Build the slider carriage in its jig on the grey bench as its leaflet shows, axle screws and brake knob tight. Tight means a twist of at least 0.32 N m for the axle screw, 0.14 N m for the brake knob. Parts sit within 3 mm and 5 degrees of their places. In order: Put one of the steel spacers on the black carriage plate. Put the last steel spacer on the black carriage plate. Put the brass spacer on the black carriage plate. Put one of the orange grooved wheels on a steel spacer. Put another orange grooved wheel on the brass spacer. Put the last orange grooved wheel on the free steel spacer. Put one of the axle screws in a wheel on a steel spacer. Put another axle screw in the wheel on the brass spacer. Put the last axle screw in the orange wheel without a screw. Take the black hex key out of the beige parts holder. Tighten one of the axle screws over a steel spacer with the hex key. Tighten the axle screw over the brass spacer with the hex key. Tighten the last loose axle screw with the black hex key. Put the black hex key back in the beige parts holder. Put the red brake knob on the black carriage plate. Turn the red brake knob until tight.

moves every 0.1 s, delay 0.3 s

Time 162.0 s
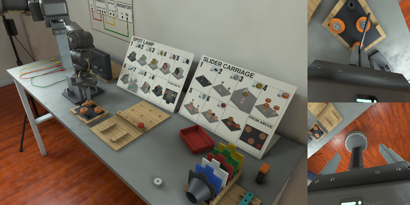C534 R450557377500600500540500408110e474487320 L419661492500600499402500520004e381556525

L501493500500494500500
L501495500500487500500
L501498500500475500500
L502500500500459500500
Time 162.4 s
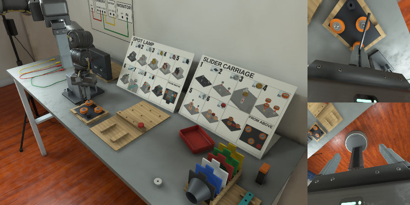C534 R450557377500600500540500408110e474486320 L419660492500600499401500517004e380556525

L504500500500448500500e498505500
L503500501500449500500e500504499
L502500501500456500500
L502500501500469500500
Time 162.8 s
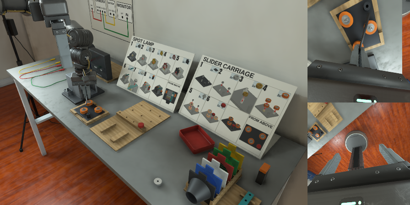C534 R450557377500600500540500408110e474486320 L420659492500600499404500474004e379557525

L501500501499480500500
L500500500499490500500
L500500500
hold
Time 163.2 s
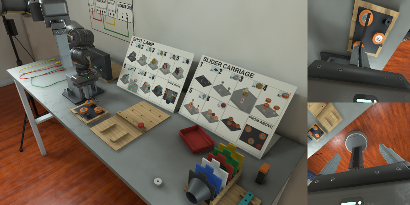C534 R450557377500600500540500408110e474487320 L421659493500600499432500427004e379558525

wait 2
L500501500
L499503500
L499503500501500500500
L500503500
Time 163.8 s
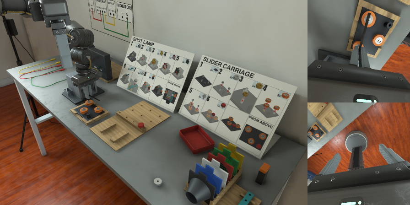C534 R450557377500600500540500408110e474486320 L421659493501600499436499423004e378559525

L500503500
L500503500
hold
hold
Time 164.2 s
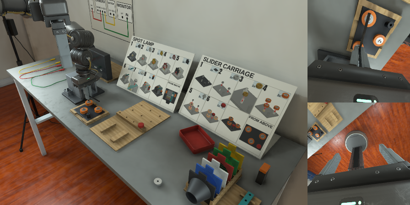C534 R450557377500600500540500408110e474486320 L421660493501600500436500423004e379559525

L500500500500509500500
L499500499500520500500
L498500499500533500500e503494500
L498500499500541500500
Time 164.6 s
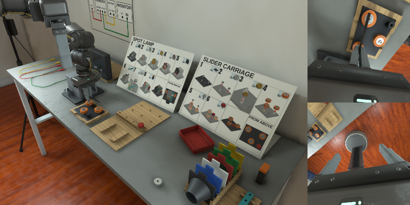C534 R450557377500600500540500408110e474486320 L421661493500600499436500423004e379560525

L497500499500545500500
L497500499500546500500
L497500500500542500500
L498500500501537500500e505494499
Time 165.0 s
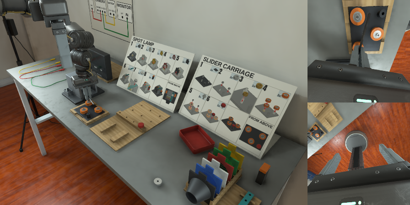C534 R450557377500600500540500408110e474486320 L420661493500600499410500456004e379558525

L498500500501527500500
L499500500500517500500
L499500500500510500500
hold
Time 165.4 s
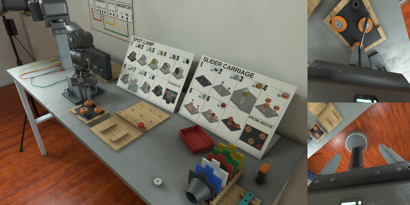C534 R450557377500600500540500408110e474487320 L419661492500600499401500513004e380556525

hold
L500500500500491500500
L501500500500480500514
L501500500500483500509
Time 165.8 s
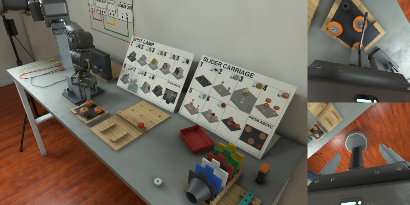C534 R450557377500600500540500408110e474487320 L419661492499600500404499528005e381556525

hold
hold
L500498500
L500490499500500499500
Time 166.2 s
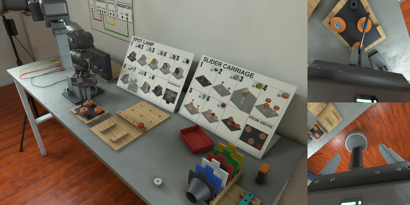C534 R450557377500600500540500408110e474487320 L419661492499600500400499509013e381557525

L499482498500500495500
L496483493500502481500
L492488487499503467500
L489492486500502466500e421514516
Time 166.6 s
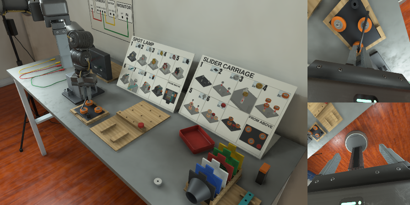C534 R450557377500600500540500408110e474487320 L419659492500600500400500509014e380556525

L490495488501501472500e432517507
L493499488500502476500e436524499
L495501488500502477500e439528494
L496501490501501476500e448531489
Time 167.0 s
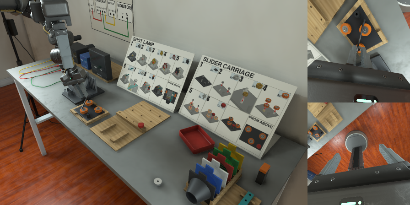C534 R450557377500600500540500408110e474487320 L417654488534594499407534512014e357557532

L496502492502501475500e459536484
L495503494502501475500e471537482
L498504494502500477500
L504506497502500480500
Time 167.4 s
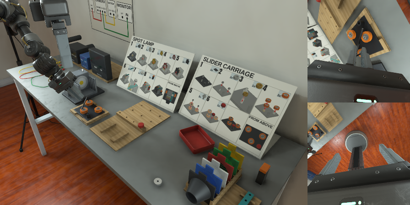C534 R450557377500600500540500408110e474486320 L415654482563578498423562514014e334568530

L507508498502500485500
L505505499501500491500
hold
hold
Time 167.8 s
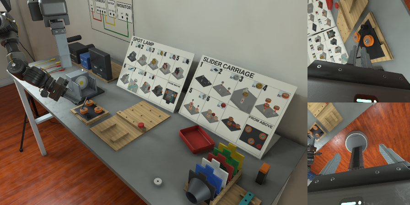C534 R449557377500600500540500408110e474486320 L414656480583556500445582516014e326581523

hold
L504503500500500501500
L509505500
L511505500
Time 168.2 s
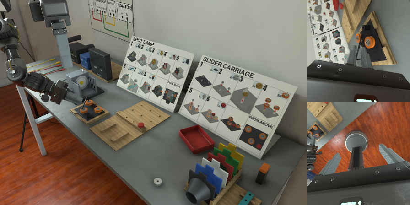C534 R450557377500600500540500408110e474486320 L415657480587549500452586517014e326585521

L509505500
L505503500
hold
hold
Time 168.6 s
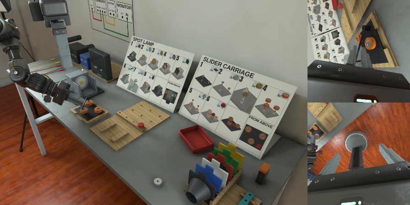C534 R450557377500600500540500408110e474486320 L418658480587550500451586517014e328586521

L500500500500500500487
hold
hold
hold
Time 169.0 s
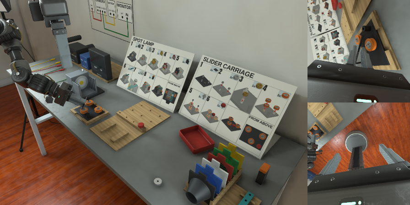C534 R449557377500600500540500408110e474486320 L419659480587550500451586517014e329587521

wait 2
L500496502492500500500
L500491503486500500500
L501483501492502501500
L504478496505504502500
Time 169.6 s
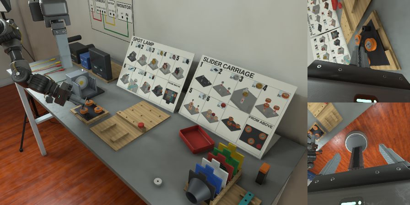C534 R450557377500600500540500408110e474486320 L419659480587550500451586516004e329587521

L513478486525511506500
L521482476542518510500e529509499
L527488469550524514500
L528493468549526516500
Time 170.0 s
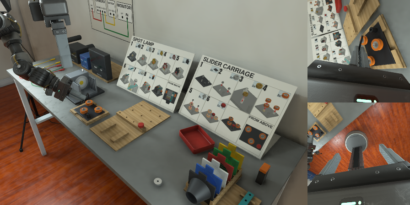C534 R449557377500600500540500408110e474486320 L420652480585552495449585515004e328581524

L523496475537521513500
L515498483524515510500
L509500488517512508500
L509500489515511507500
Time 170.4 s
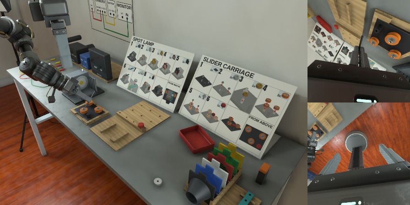C534 R450557377500600500540500408110e474486320 L431648468574567508453543577004e343587521

L510501488515511507500
L510501486514511507500e518507492
L508500486510509506500e500521485
L504500493507506504500e483535477
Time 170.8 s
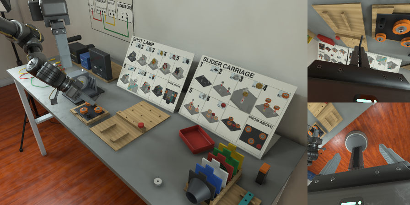C534 R449557377500600500540500408110e474486320 L436648463568572513465517592004e355591518

L502500495505505503500e475548464
L501502497505504503500e472554451
L502501499506503503500e476548445
L503501500506504504500e482542447
